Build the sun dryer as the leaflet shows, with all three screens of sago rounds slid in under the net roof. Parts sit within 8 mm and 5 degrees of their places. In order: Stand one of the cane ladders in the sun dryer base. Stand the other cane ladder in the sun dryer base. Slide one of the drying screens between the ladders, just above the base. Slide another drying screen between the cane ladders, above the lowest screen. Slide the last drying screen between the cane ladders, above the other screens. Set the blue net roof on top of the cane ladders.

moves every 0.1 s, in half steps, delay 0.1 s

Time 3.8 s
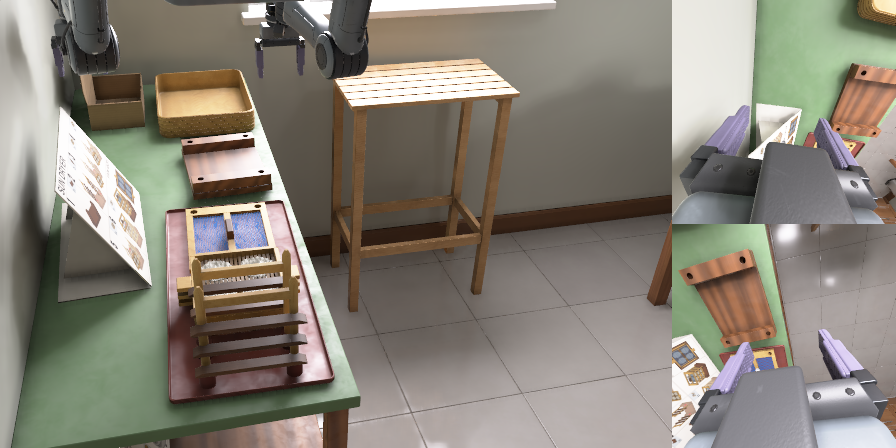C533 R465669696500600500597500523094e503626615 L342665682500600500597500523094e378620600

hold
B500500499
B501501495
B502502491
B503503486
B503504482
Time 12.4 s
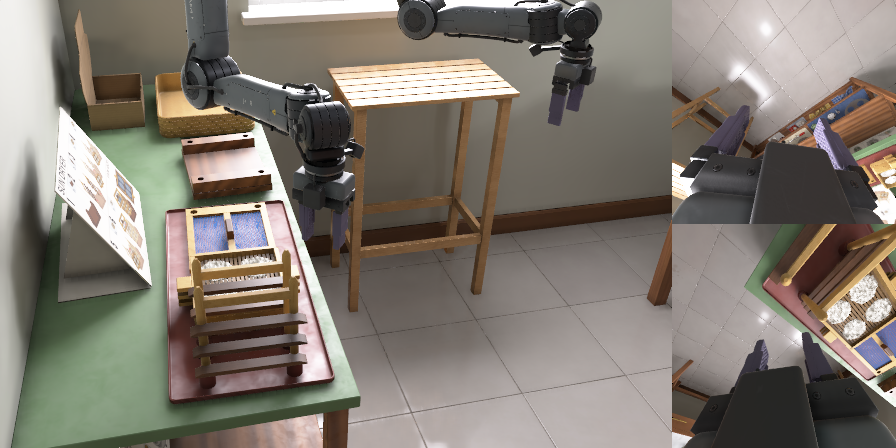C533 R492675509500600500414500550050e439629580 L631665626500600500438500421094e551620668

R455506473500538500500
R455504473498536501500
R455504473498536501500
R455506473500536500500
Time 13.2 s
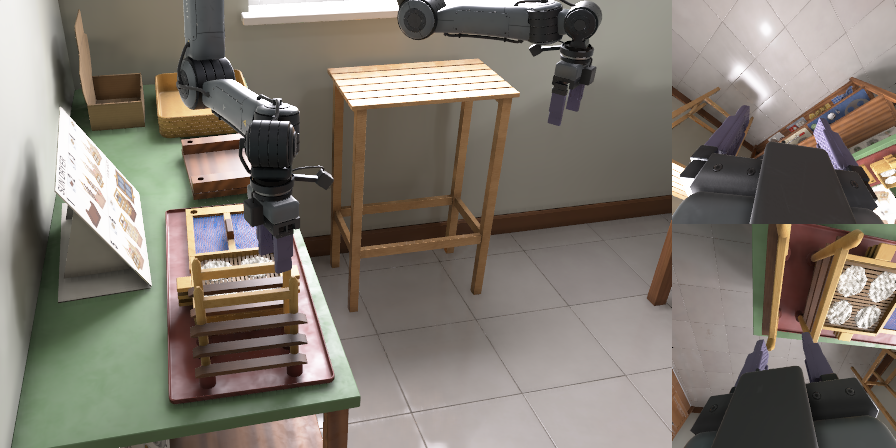C533 R472678497500600500455500589050e438629577 L631665626500600500438500421094e551620668

R456508474498536501500
R461516478498530501500
R469524482500526500500
R483528490500516500500
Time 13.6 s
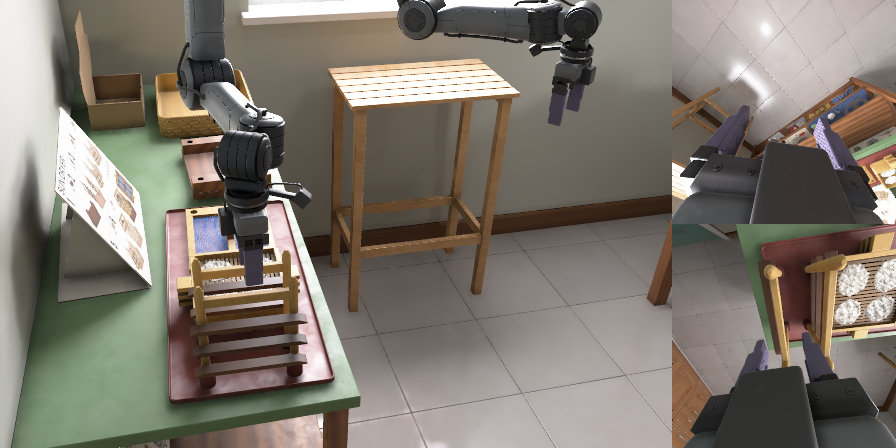C533 R463681492500600500478500598050e439628575 L630665626500600500438500421094e551620668

R495528496
R500518500
hold
hold
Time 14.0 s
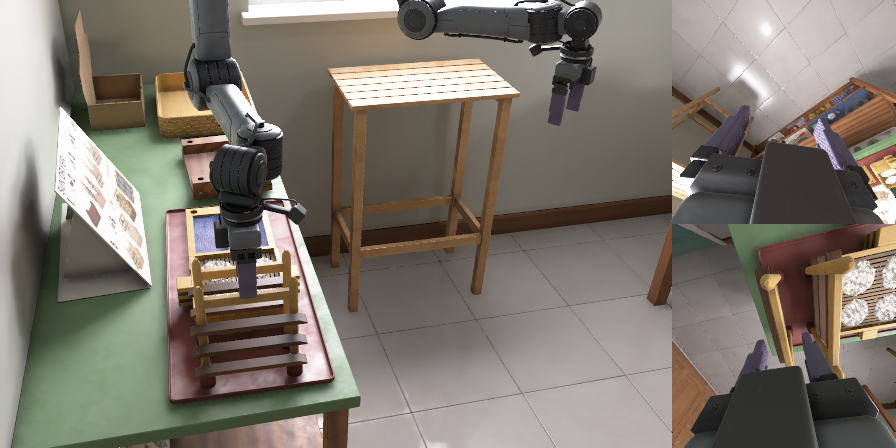C533 R463685491500600500480500598050e442628576 L631665626500600500438500421094e551620668

hold
R499512498
R499524498501498502500
R500540500
R500552500
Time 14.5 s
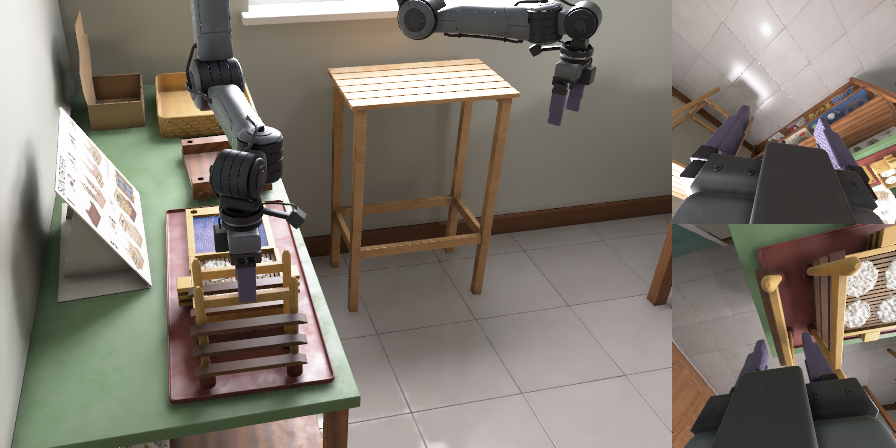C533 R463689491499600500480500598050e445628576 L631665626500600500438500421094e551620668

R501546502
R500530500
hold
hold
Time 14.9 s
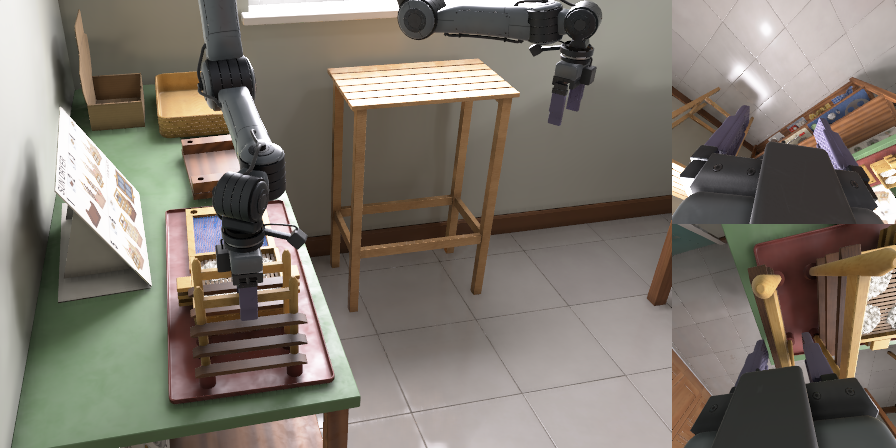C533 R463698491499600500479500598050e449628576 L631665626500600500438500421094e551620668

R497500499500500500460
R498502501500500500460
R500500500500500500460
hold
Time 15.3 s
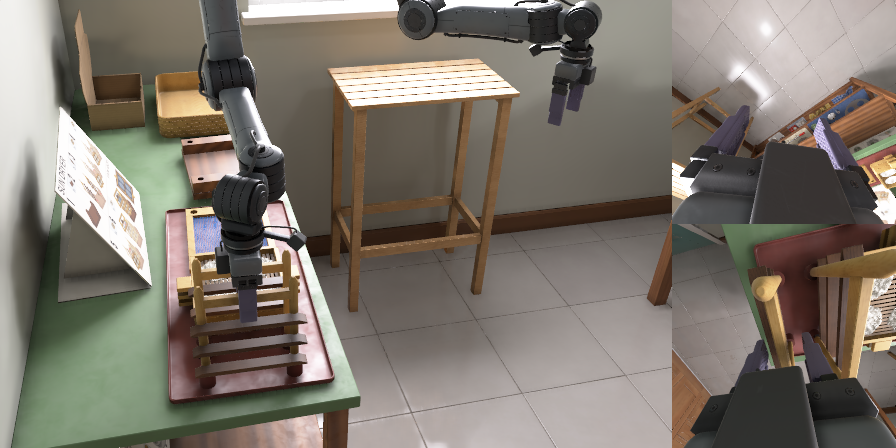C533 R463698491499600500479500598050e449628576 L631665626500600500438500421094e551620668

hold
R500500500500500500463
hold
hold
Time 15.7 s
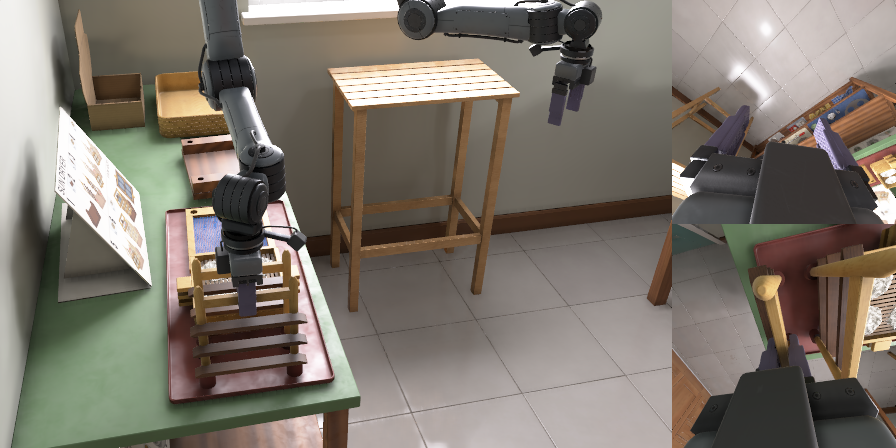C533 R463698491499600500479500598016e449628576 L631665626500600500438500421094e551620668

R500498500
R500490500
R500476500
R499456498
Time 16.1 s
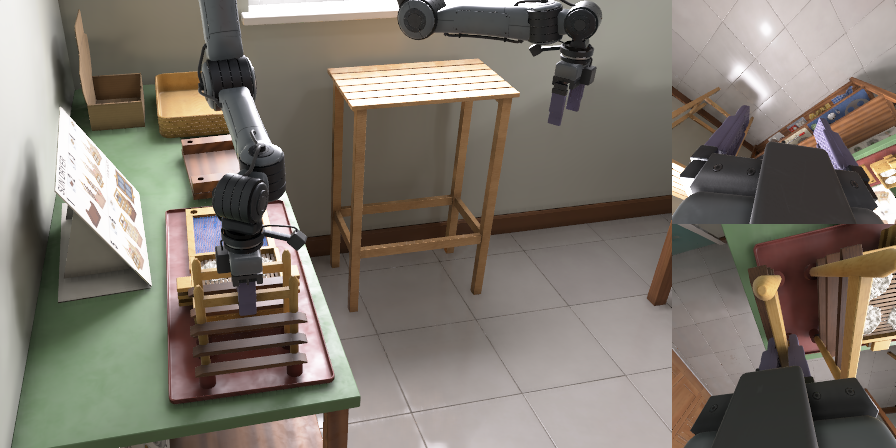C533 R463696491499600500479500598016e447628576 L631665626500600500438500421094e551620668

R502440499
R500432500
R500434500
R500452500
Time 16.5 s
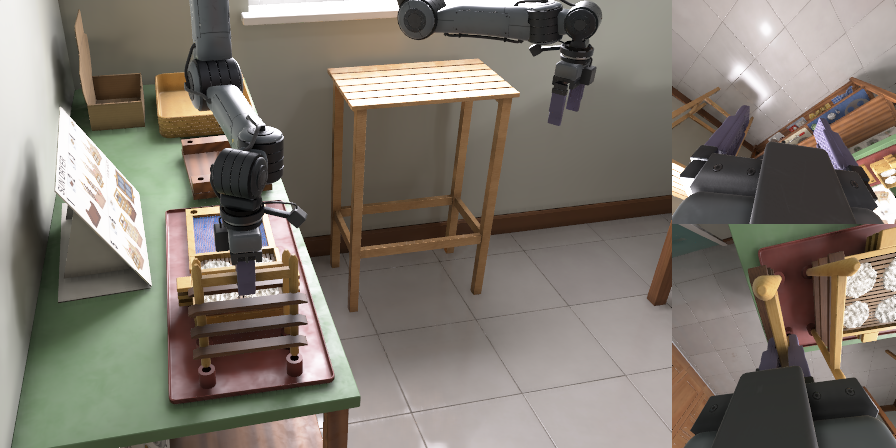C533 R463685491499600500479500598016e441628575 L631665626500600500438500421094e551620668

R500470500
R500486500
hold
hold
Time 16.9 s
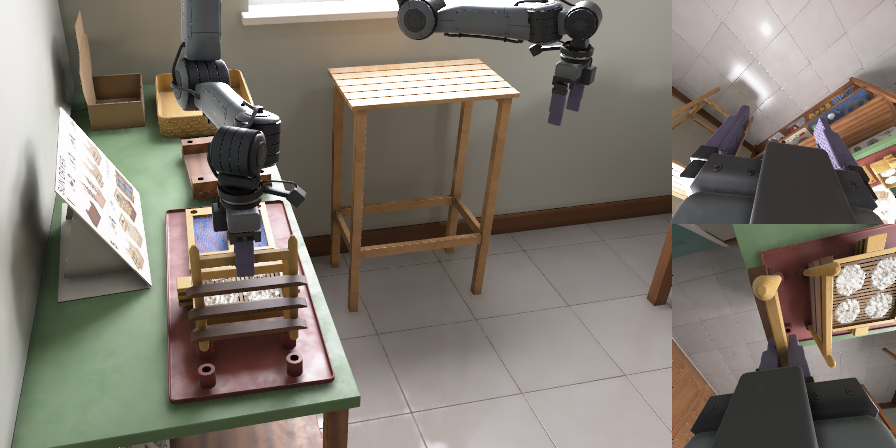C533 R463677491499600500479500598016e436628573 L631665626500600500438500421094e551620668

hold
R508500502500498500500
R517500503500492500500
R532500508500486500500
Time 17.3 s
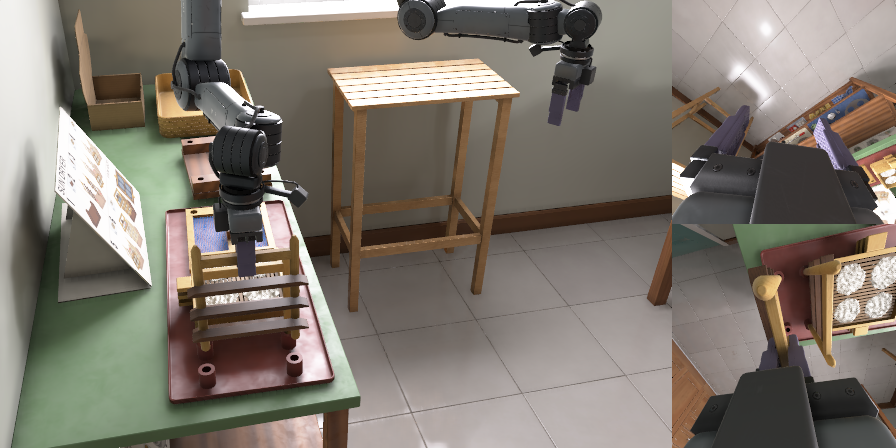C533 R464677492499600500477499597016e437628573 L631665626500600500438500421094e551620668

R545500513500478500500
R557500520500470500500
R565500524499466498500
R565500528501466497500
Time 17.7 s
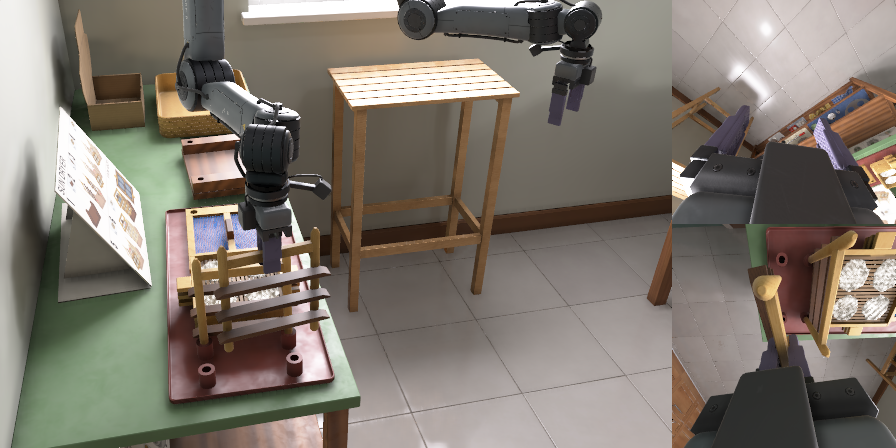C533 R476677496499600500457500590016e439628574 L630665626500600500438500421094e551620668

R562500535502464499500
R557500541500464500500
R552500545500464500500
R547498548502464499500
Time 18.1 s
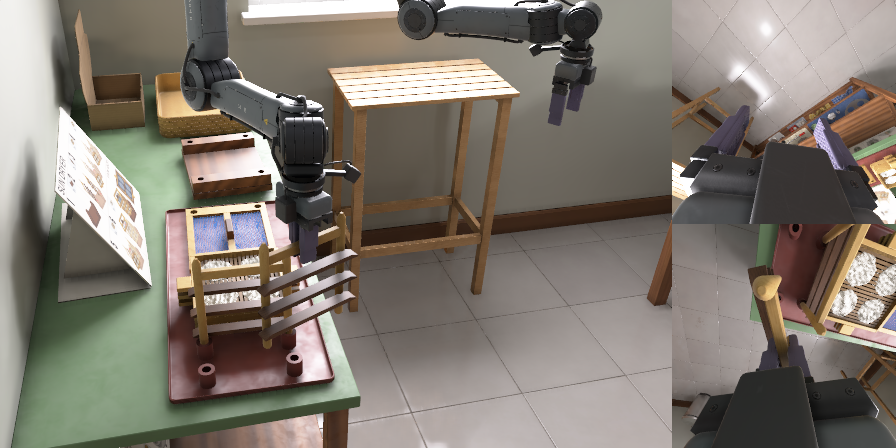C533 R489678504499600500433499575016e440629576 L631665626500600500438500421094e551620668

R544496550502464499500
R538498556500464500500
R534498561500464500500
R531498564502464499500
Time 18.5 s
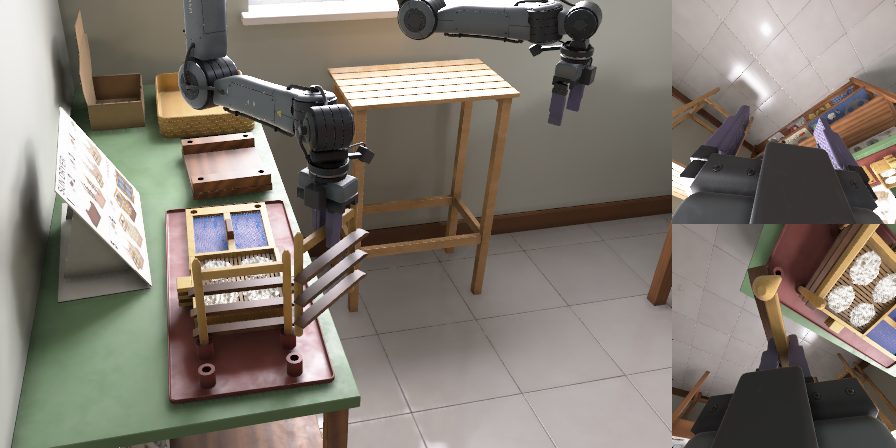C533 R497677515499600500417499556016e439629580 L631665626500600500438500421094e551620668

R527498564502464499500
R523498566500464500500
R518498570500464500500
R513496573502464499500
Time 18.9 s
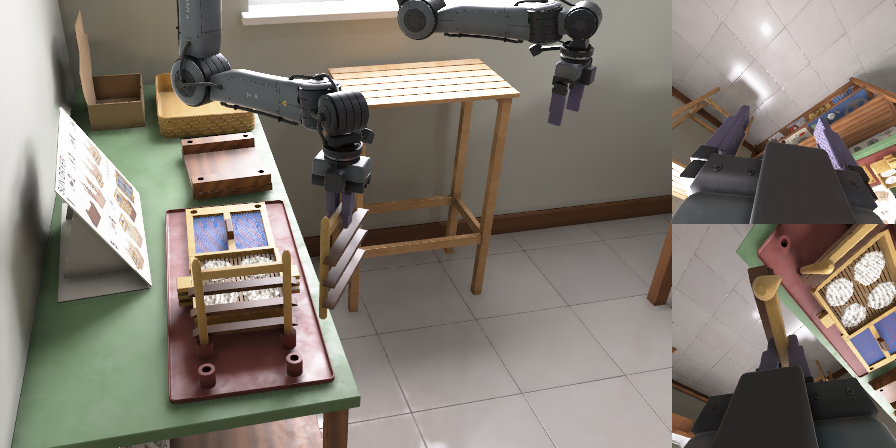C533 R503677532499600500404499527016e433629586 L631665626500600500438500421094e551620668

R510498575502464499500
R507498578502464499500
R502498578500464500500
R499498580500464500500
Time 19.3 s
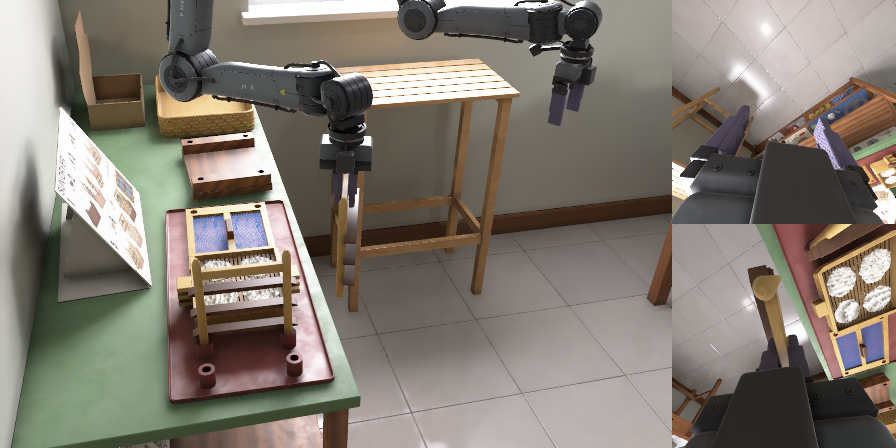C533 R505676549500600500400500499016e425628590 L631665626500600500438500421094e551620668

R494498581502464499500
R491498583502464499500
R487498584500464500500
R482500584500464500500
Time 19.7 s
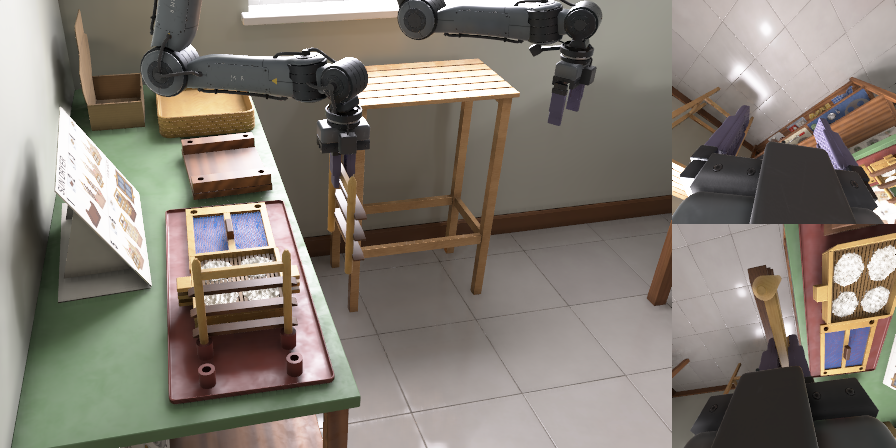C533 R503676568500600500404500471016e416626590 L631665626500600500438500421094e551620668

R479500587503464501500
R475500587503464501500
R473500586502464499500
R469500586502464499500
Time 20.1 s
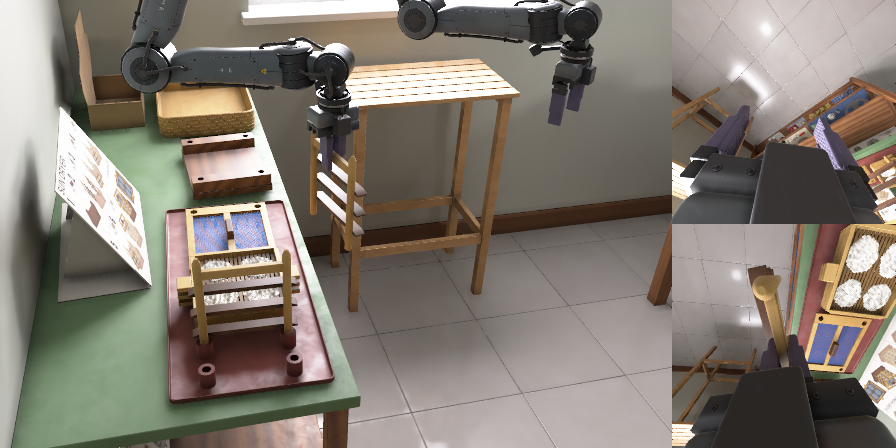C533 R498676585500600501414500448016e409623588 L631665626500600500438500421094e551620668

R465500587500464500500
R462502586500464500500
R459502586502464499500
R456502585503464501500
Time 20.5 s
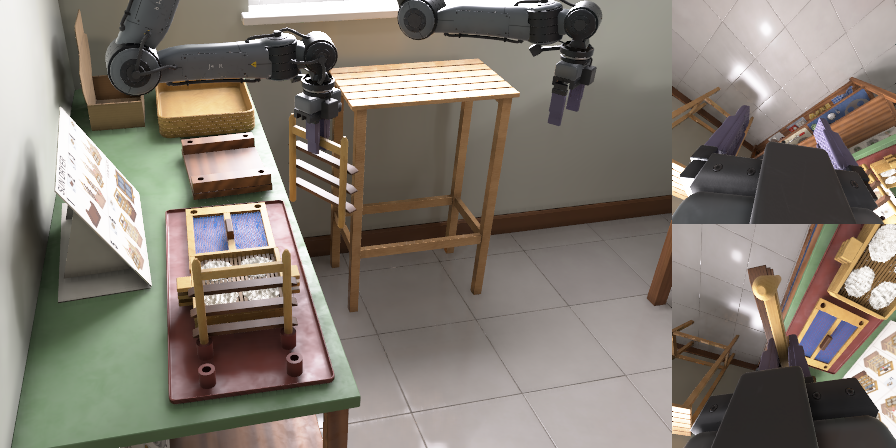C533 R489676607500600501435501424016e404620574 L631665626500600500438500421094e551620668

R451504584501464502500
R448506584500464500500
R446506580502464499500
R440506579503464501500
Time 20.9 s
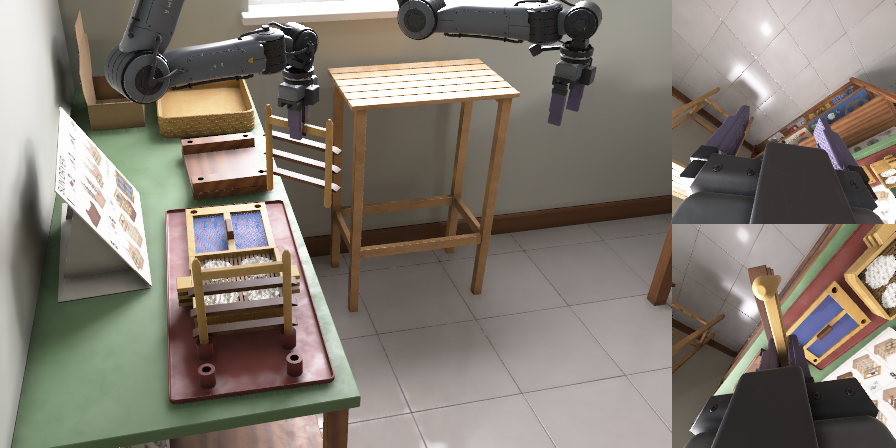C533 R477677626500600501459501409016e411620562 L631665626500600500438500421094e551620668

R436506580501464502500
R435508578500464500500
R432510575500462500500
R428510573500462500500
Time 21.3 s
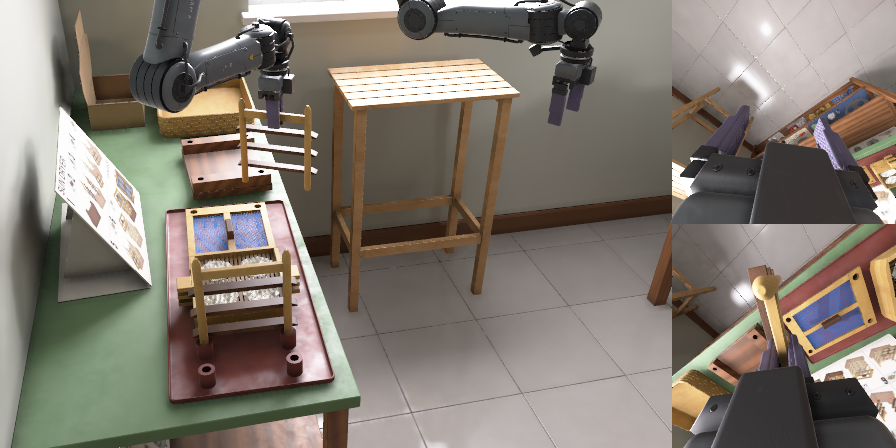C533 R463679641500600501482501402016e421622559 L631665626500600500438500421094e551620668

R425510570501464502500
R424512566501466502500
R422512563500466500500
R431512552502470499500
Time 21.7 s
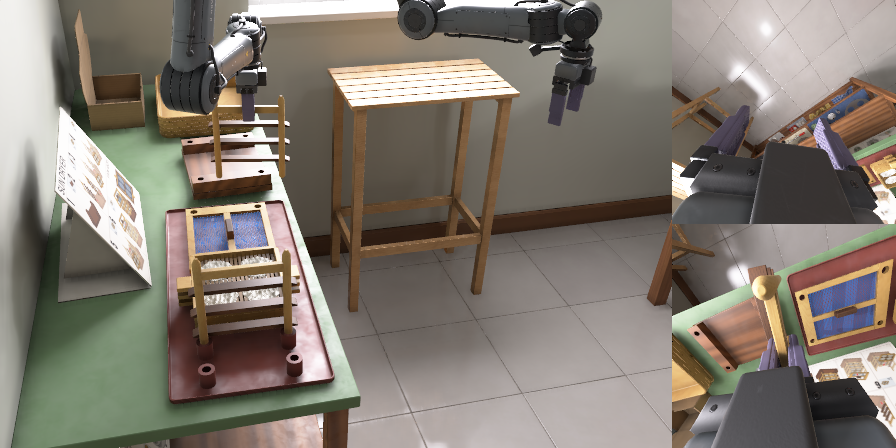C533 R444682657500600501514501401016e435627567 L630665626500600500438500421094e551620668

R445510540500476500500
R462506526500482500500
R476504518500490500500
R493502507500496500500
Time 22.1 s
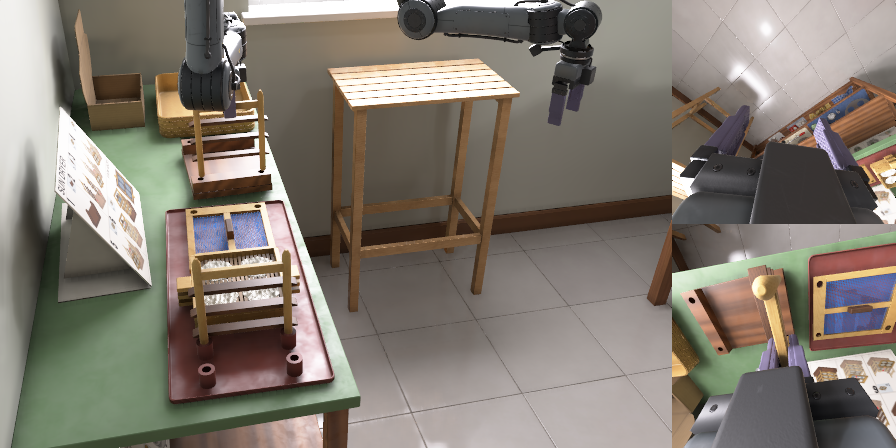C533 R434684664500600501527501404016e439628574 L631665626500600500438500421094e551620668

hold
R500500500
R500500500
hold
R500500500
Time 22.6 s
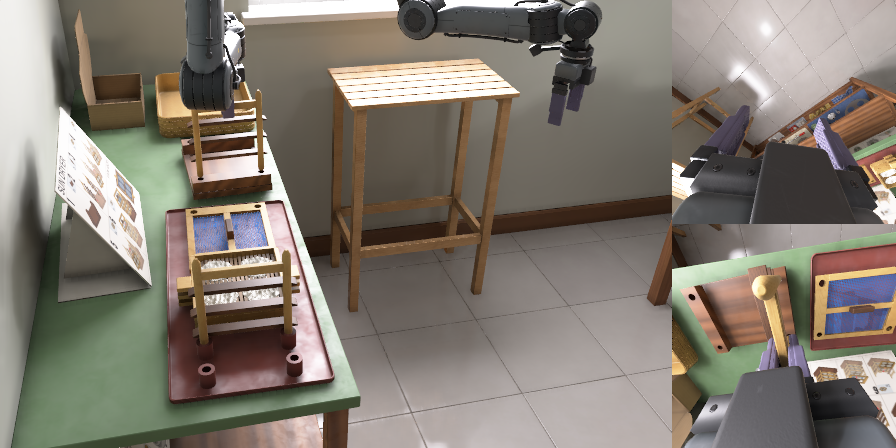C533 R434684664500600501528501404016e439628574 L631665626500600500438500421094e551620668

R500502500
R500506500500498500500
R500508500
R500510500
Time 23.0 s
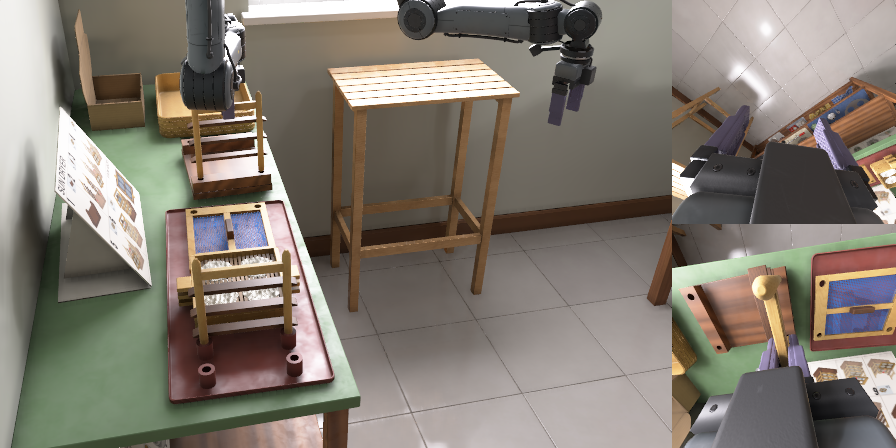C533 R434685664500600501529501404016e439628574 L631665626500600500438500421094e551620668

R500512500
R500510500
R500508500
hold
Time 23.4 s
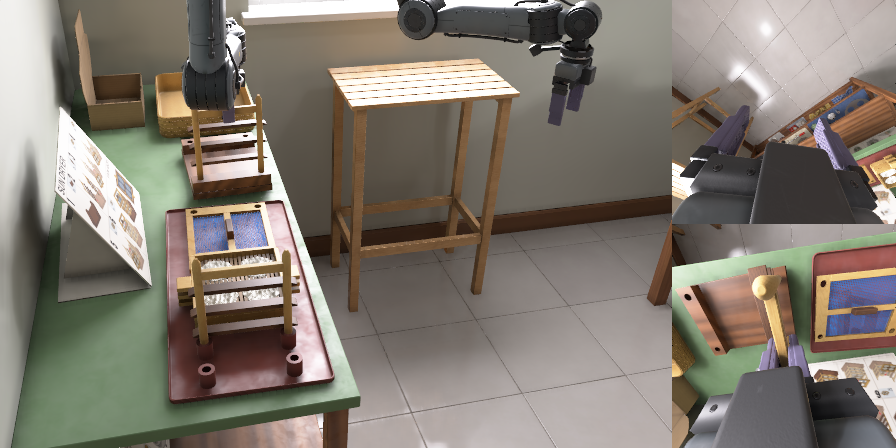C533 R434687664500600501529501404016e440628574 L631665626500600500438500421094e551620668

hold
hold
R500510500
R500522500
R501526502
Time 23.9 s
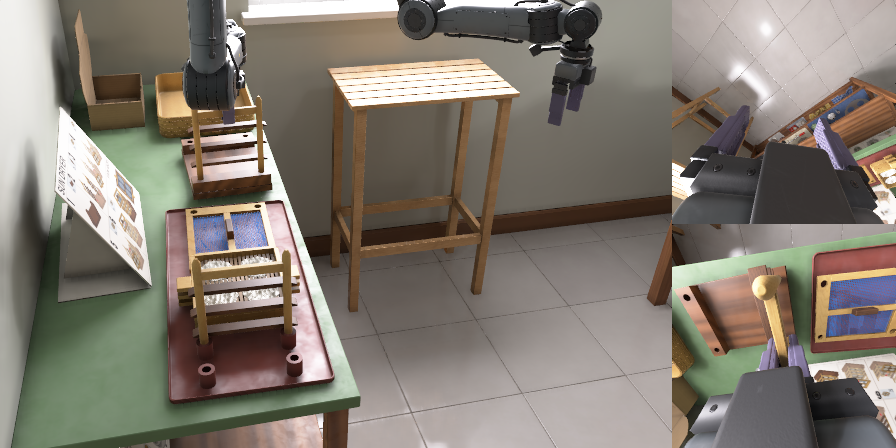C533 R434688664500600501529501404016e440628574 L630665626500600500438500421094e551620668

R500524500500500500529
R500516500
hold
hold
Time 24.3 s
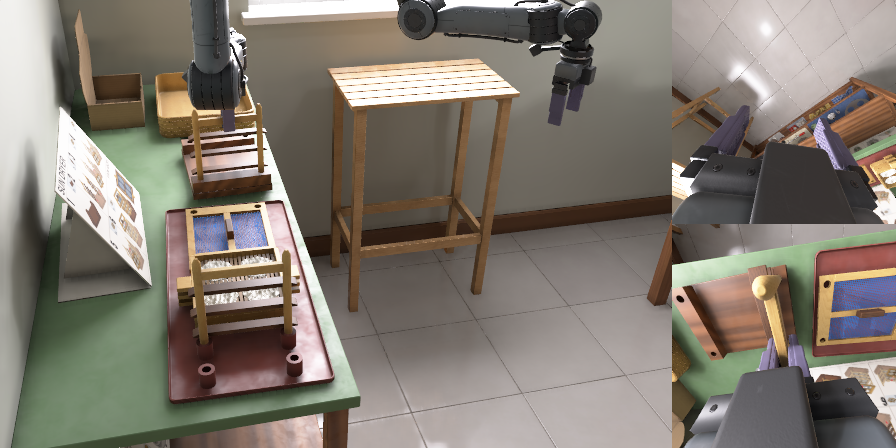C533 R434693664500600501529501404016e442628575 L630665626500600500438500421094e551620668

hold
hold
hold
hold
hold
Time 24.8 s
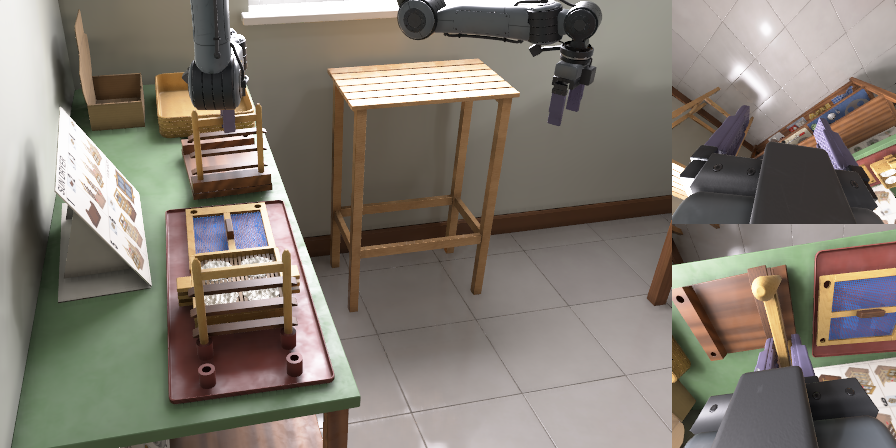C533 R434694664500600501529501404037e443628575 L631665626500600500438500421094e551620668

hold
hold
hold
R500488500
R500474500
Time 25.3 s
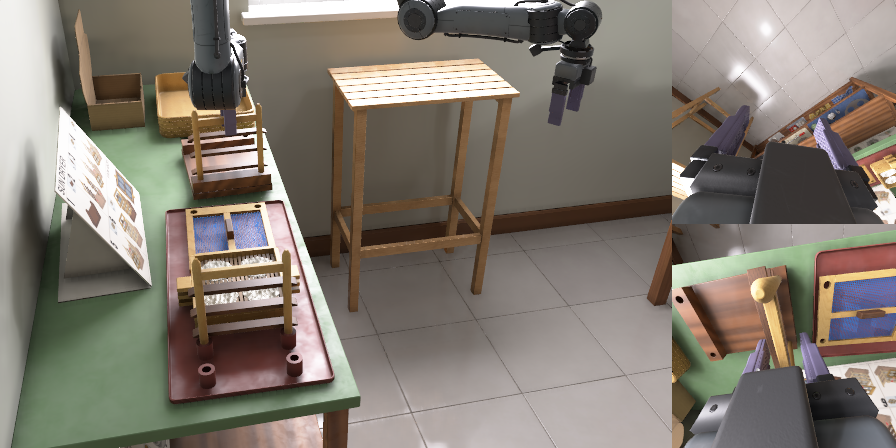C533 R434693664500600501529501404045e442628575 L631665626500600500438500421094e551620668

R500454500
R499434498
R498426501499500498500e466500504
R500430500e465500509
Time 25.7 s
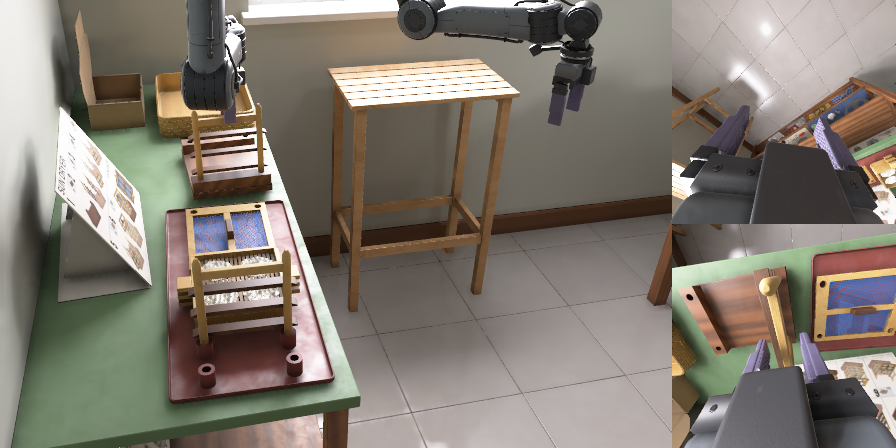C533 R434681664500600501529501404045e436628574 L631665626500600500438500421094e551620668

R500448500e477500508
R500468500e489500505
R500486500e495500503
R500496500e498500501
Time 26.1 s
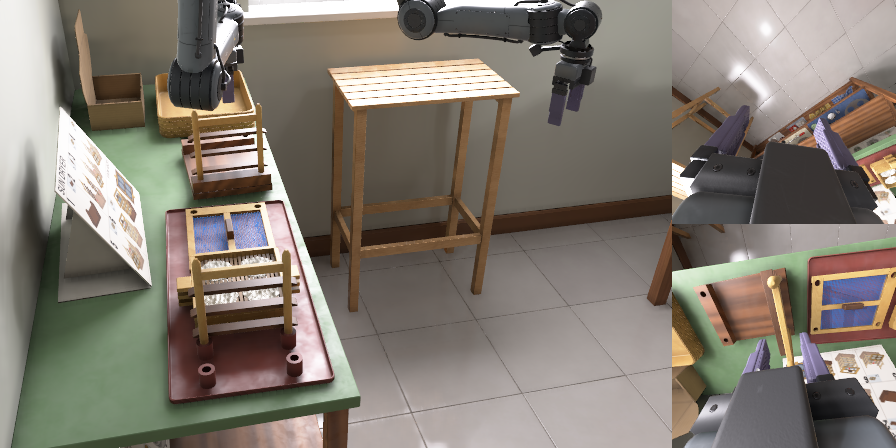C533 R434671664501600501529501404045e433628575 L631665626500600500438500421094e551621668

Re501500502
hold
R501500497498500501505
R503502486
R504502471500502500500
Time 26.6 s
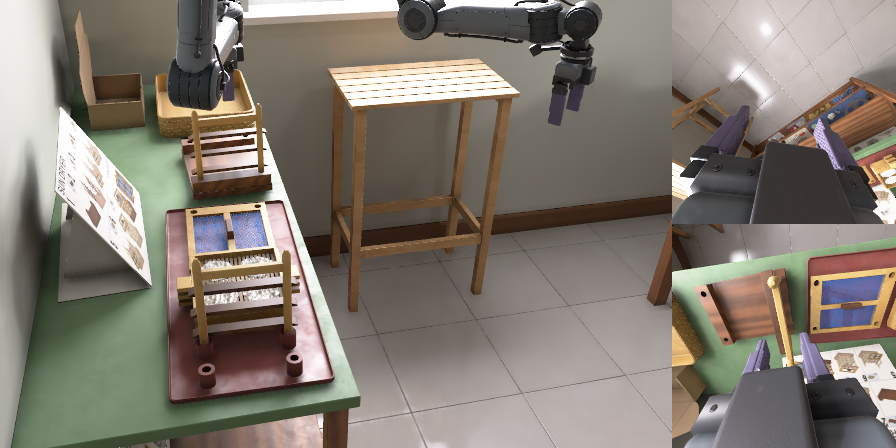C533 R434671664500600500529500404045e432628575 L631665626500600500438500421094e551620668

R511502444
R514504421500502500500
R514506403500504500500
R516506395500504500500
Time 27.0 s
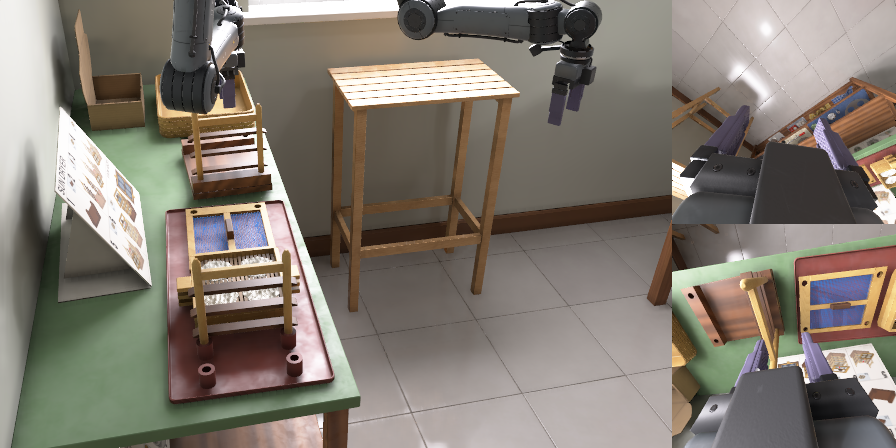C533 R436672650500600500527500404050e431623557 L631665626500600500438500421094e551620668

R516506392
R518506394500502500500
R518506394500504500500
R516506392
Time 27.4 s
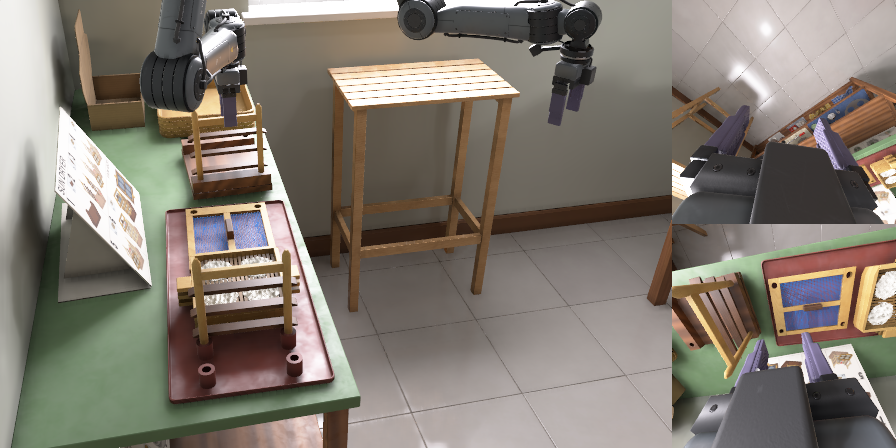C533 R440673629500600501525501403050e429613540 L631665626500600500438500421094e551620668

R516504392497502499500
R518504394497504499500
R516506399e519406429
R516506402e500400440
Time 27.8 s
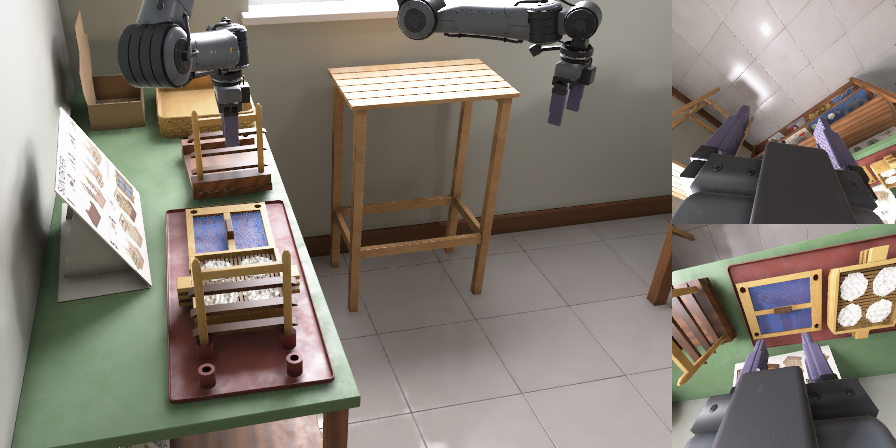C533 R444674602500600500522500403050e431589517 L630665626500600500438500421094e551621668

R513506402501502502500e441404463
R514506399e398416485
R518506394500502500500e397430502
R516506392e420442511
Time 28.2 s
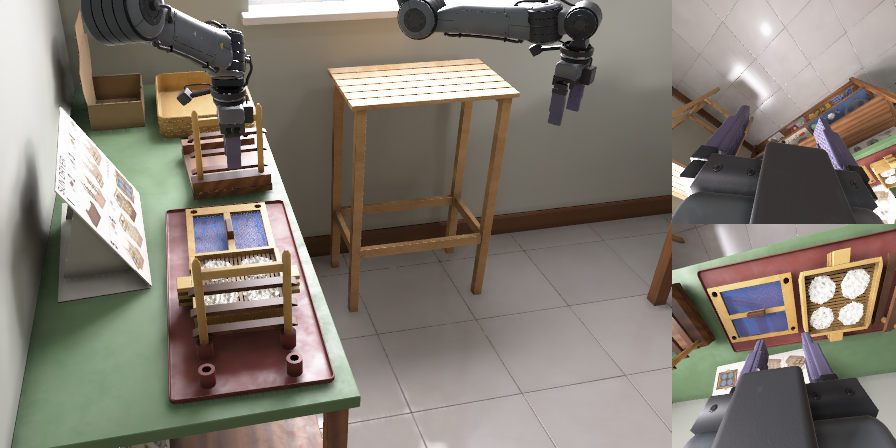C533 R448675580500600501521501402050e413570513 L630665626500600500438500421094e551620668

R518506391
R518504391
R519504393
R518506394497502499500
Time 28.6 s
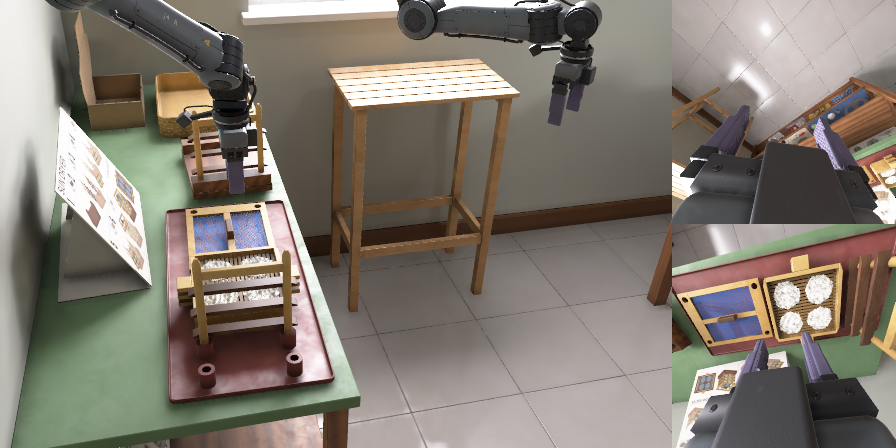C533 R452676556500600500521500402050e404560514 L631665626500600500438500421094e551620668

R518506394
R516506392
R516506392
R518506394
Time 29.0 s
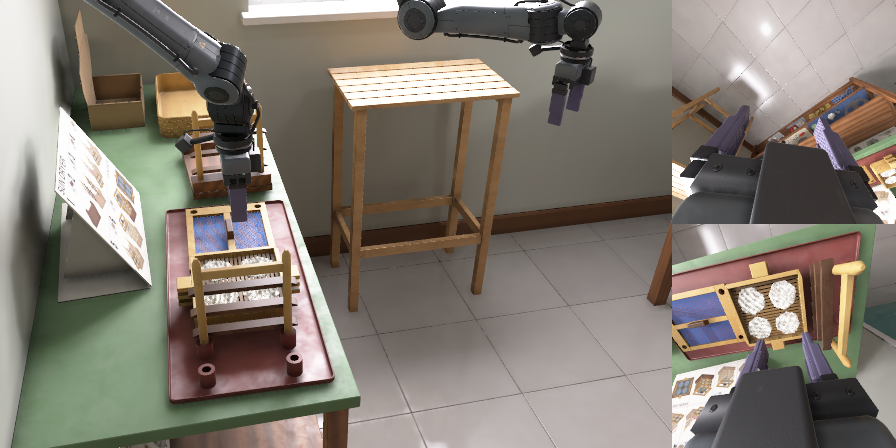C533 R455678531500600499520499402050e402557514 L630665626500600500438500421094e551620668

R515512405
R514522418
R509528448500500500500
R503530479
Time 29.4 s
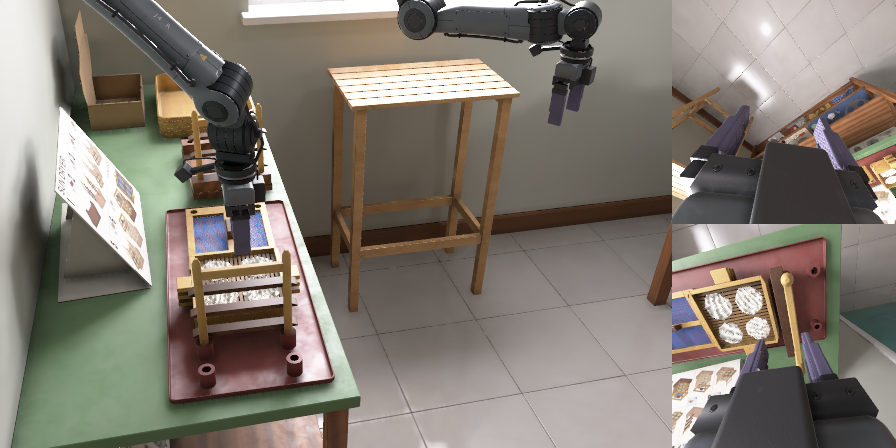C533 R458681513500600500520500402050e406558513 L631665626500600500438500421094e551620668

R501522497
hold
hold
R497510499e509500496
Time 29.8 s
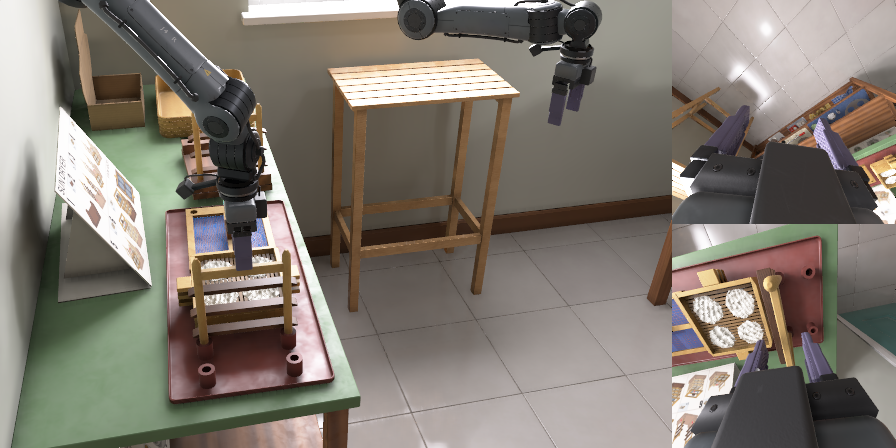C533 R459685511500600500520500402050e408560512 L631665626500600500438500421094e551620668

R498526501
R502540499500502500500
R500550500
R498544501
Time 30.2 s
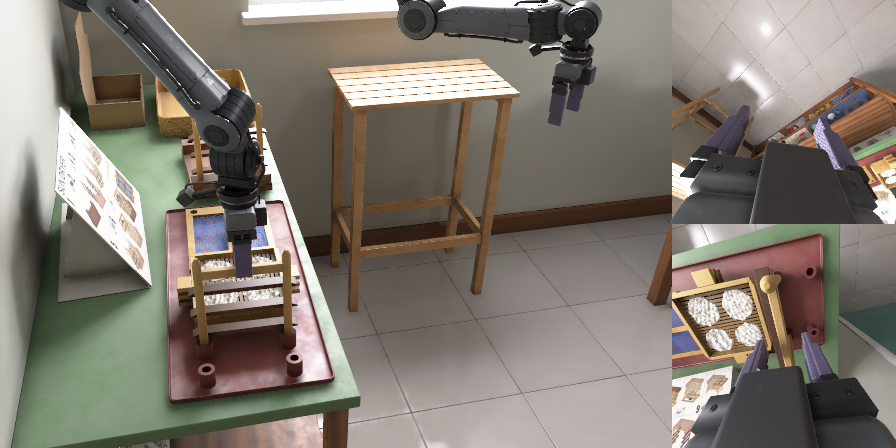C533 R459692510500600500519500402050e413564511 L631665626500600500438500421094e551621668

R498530501
R500514500
hold
hold
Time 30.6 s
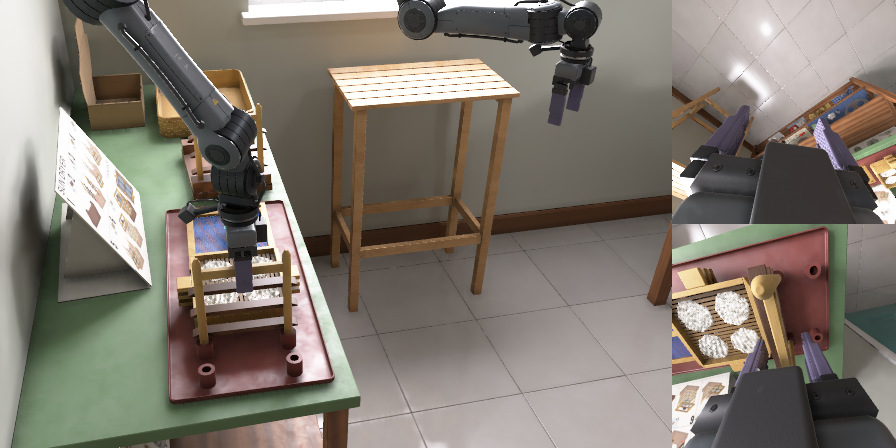C533 R459698511500600500519500402050e415566511 L631665626500600500438500421094e551621668

R500500500500500500460
R500500500500500500460
R500500500500500500460
hold
R500500500500500500461
hold
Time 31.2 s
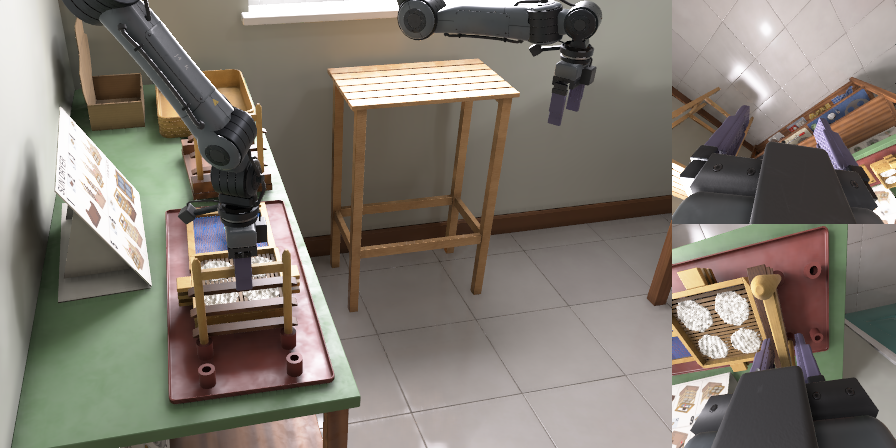C533 R459698511500600500519500402017e415566511 L631665626500600500438500421094e551621668

hold
hold
R500496500
R500486500
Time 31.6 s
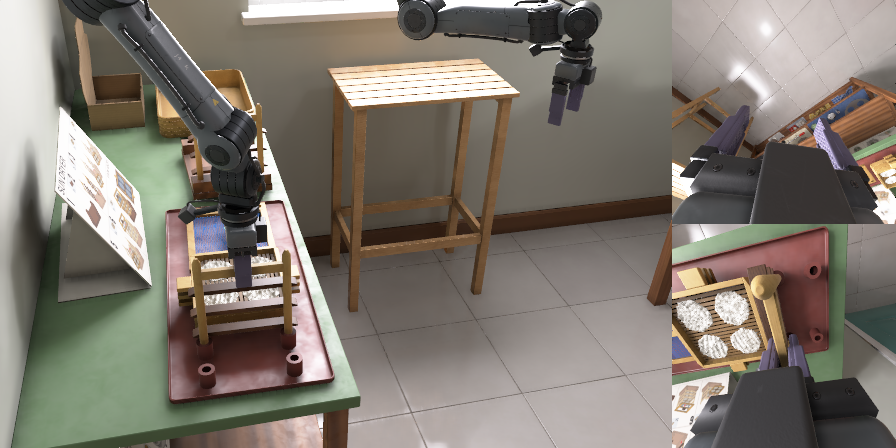C533 R459698511500600500519500402016e415566511 L631665626500600500438500421094e551621668

R500470500
R500446500
R500426500
R499418498
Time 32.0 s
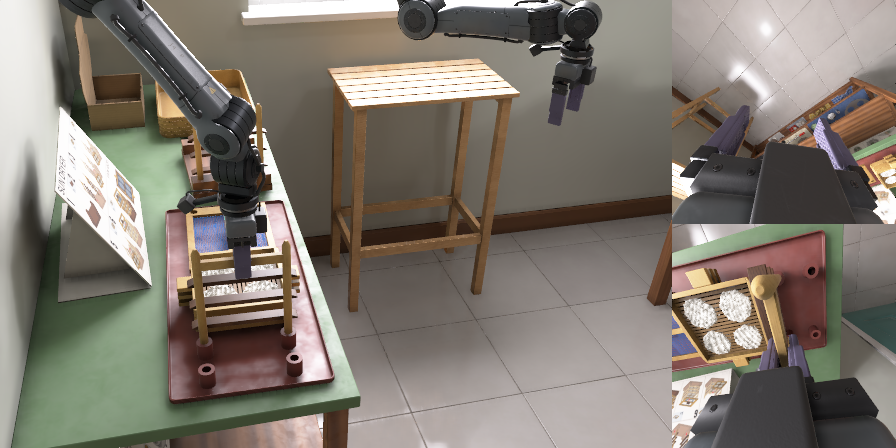C533 R459688511500600500519499402016e409560512 L631665626500600500438500421094e551621668

R500420500
R502440499
R502462499
R500482500
